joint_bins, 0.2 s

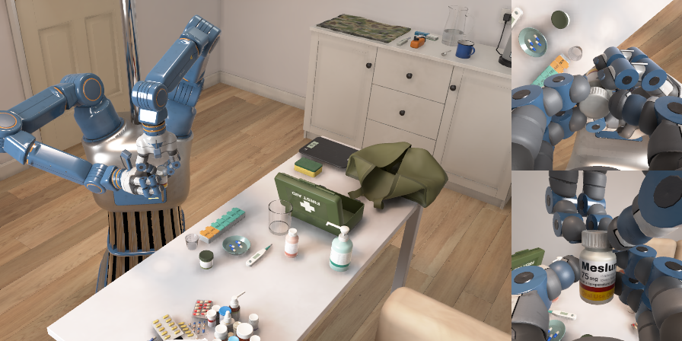R joints 38 76 51 116 107 41 -115, 506 85 281, 49 83 26, 86 -50 -2, 23, tips 0 -23 115, 15 23 117, -16 23 117. L joints -9 35 14 84 -32 73 130, 514 89 319, 1 6 -100, 11 -99 -6, 16, tips 0 21 107, 16 -15 110, -17 -20 110. Torso joints 121. Camera 1818 139 1108, -84 14 -52, 14 99 3

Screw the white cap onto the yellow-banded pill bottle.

128 128 128 128 128 128 128 19 128 128 128 128 128 128 128 128 128 140 128 147 131 117 129 56 29 128 128 128 128 128 128 128 128 128 128
